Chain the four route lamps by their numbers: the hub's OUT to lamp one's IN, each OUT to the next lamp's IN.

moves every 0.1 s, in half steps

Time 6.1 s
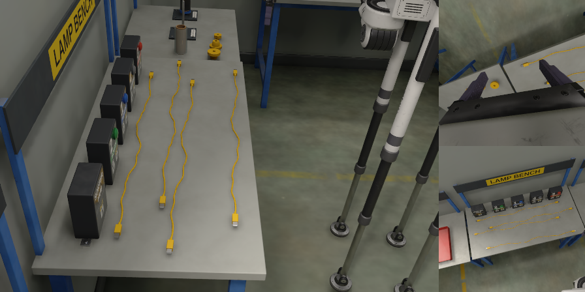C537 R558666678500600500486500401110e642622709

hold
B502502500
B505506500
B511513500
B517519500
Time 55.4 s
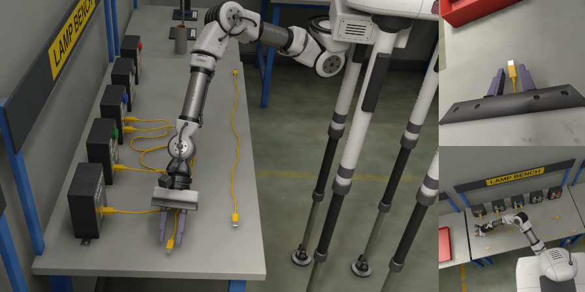C537 R483719442492571430401500512031e512617547

R500518500
R500508500
R500502500500500500469
hold
hold
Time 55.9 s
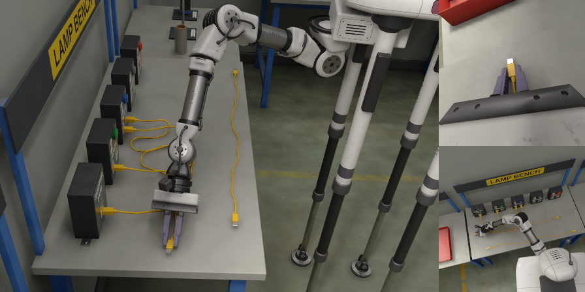C537 R483721442492571430401500511015e511619548

hold
R500490500
R502480504500504500500
R504466522500514500500
R504454547500526500500
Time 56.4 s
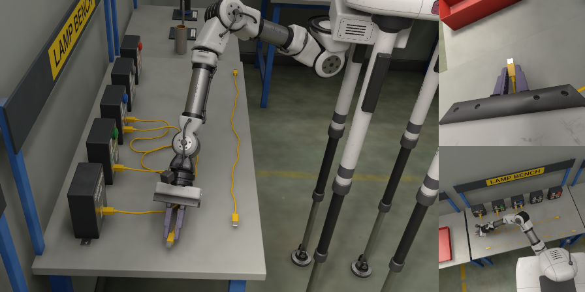C537 R484715446487571431402500519015e512615550

R501450571499540499500
R499456591499550499500e492476601
R491466602500556500500e483504614
R484474607501558499500e481526610
R476482607501560499500e481544601
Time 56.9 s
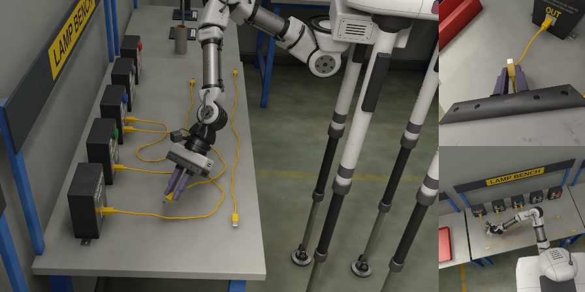C537 R481705472456571445423501564015e509611576

R467490608500560500500e482558592
R457498610500560500500e483570582
R452506610500560500500e485580573
R445516609500558500500e490576559
R437524608501558501500
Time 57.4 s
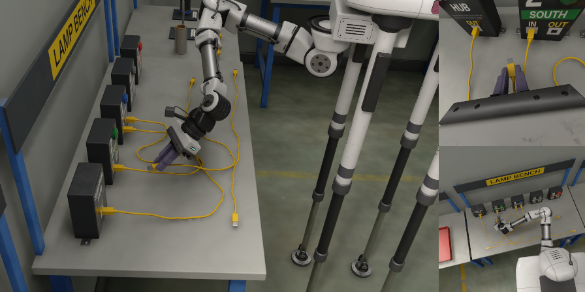C537 R468706502434571477468501595015e505629598

R434528600501554501500
R435530584500546500500
R436526558500532500500
R444520533500518500500
R460510512
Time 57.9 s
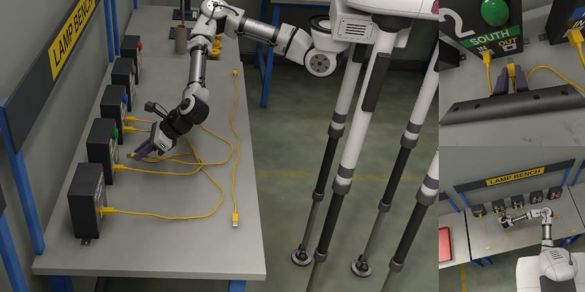C537 R451712518430571499499500600015e505636602

R476504503
R489500501
R497500500
hold
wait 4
R493500502501500501500
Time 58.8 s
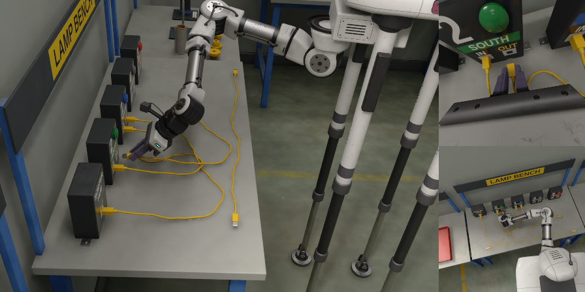C537 R449713518429571499499500600015e505637602

R486500504
R480502504501502501500
R479500502
R482500500
R483500498e500496497
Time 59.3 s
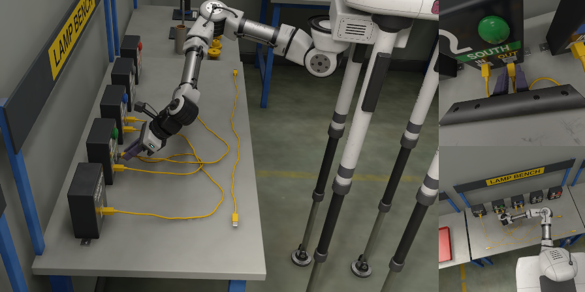C537 R444713519429570500500499600015e504637601

R480500501500500503500e500496497
R477500501
R477500501499500504500
R475500501500500506500
hold
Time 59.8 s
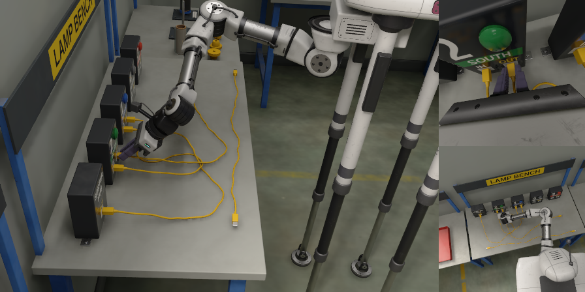C537 R442713518428570500499499600015e504637600

R482500502
R492500500500500503500
R501500501499500501500
R504500501
R504500501500500500500
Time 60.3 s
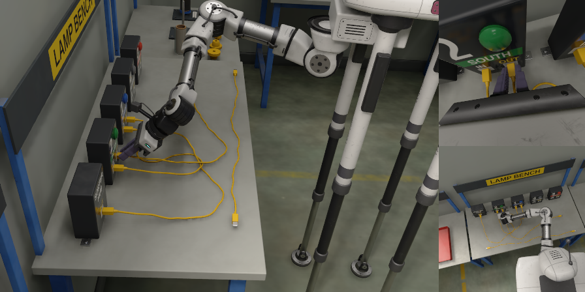C537 R442713519428570499499500600015e504637600

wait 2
R501500501500500500517
R500500500
hold
R501498501
R504494501
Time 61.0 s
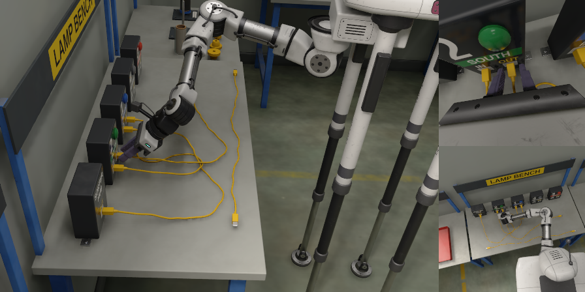C537 R442713519428570499499500600032e504637601

R510488504500502500504
R522480520500508500500
R532472545501516499504
R537470579501526499500e522468539
R536472606500536500500e530466554
